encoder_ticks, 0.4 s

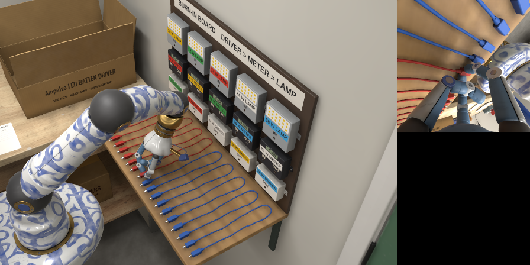R joints 33 39 50 107 -22 75 -153, 392 36 12, -45 -1 -89, -89 -1 45, 18, tips 0 27 100, 12 3 143, -11 2 143. Torso joints 526. Base. Camera 25 -831 1053, 40 61 -68, 85 -53 2
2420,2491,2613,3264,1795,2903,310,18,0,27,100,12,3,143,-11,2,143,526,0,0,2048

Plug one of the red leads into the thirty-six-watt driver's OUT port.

2453,2397,2604,3261,1835,2913,393,3,0,27,100,-2,0,136,5,2,136,526,0,0,2048
